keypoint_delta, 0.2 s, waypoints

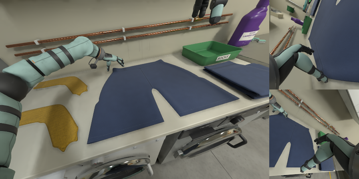R 127 18 214, 0 100 0, 24 0 97, 81, tips 13 -10 103, 18 89 104, 3 90 105. L -145 271 518, -2 93 36, -94 11 -33, 81, tips 13 10 103, 18 -89 104, 3 -90 105. Base. Head 15 24. Camera 331, -6 67 74, 100 8 0

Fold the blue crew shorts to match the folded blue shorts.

R500499500 L506498507483481532487491522 B500500500 E500500
